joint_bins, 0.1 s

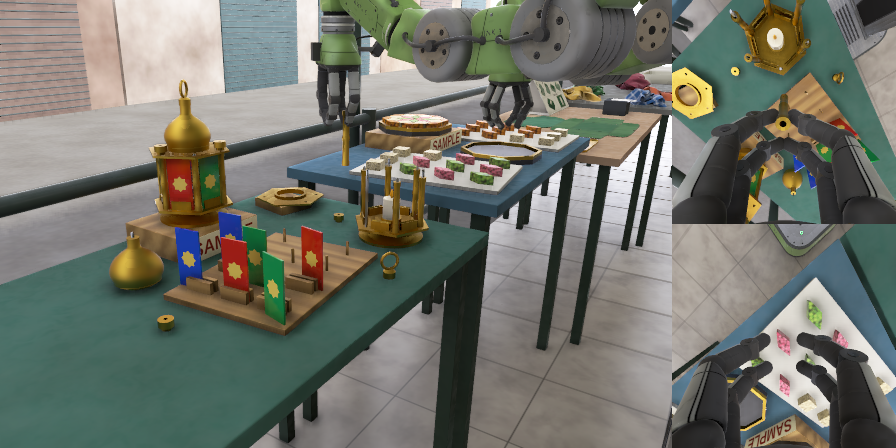R joints 40 -18 79 53 118 150 26, 392 -461 202, 0 0 -100, 61 79 0, 28, tips 19 -22 146, 18 22 146, -18 22 146, -18 -22 146. L joints -20 14 59 46 105 165 88, 550 24 259, 0 0 -100, -80 60 0, 7, tips 19 10 146, 18 -13 146, -18 -4 145, -18 5 145. Torso joints 790. Base. Camera -38 878 422, 54 -77 -34, -82 -57 0

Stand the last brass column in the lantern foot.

128 128 128 128 128 128 128 58 128 128 128 128 128 128 128 128 128 128 128 128 124 127 127 130 128 128 134 0 128 128 128 128 128 128 128 128 128 128 128 128 128 128 128 128
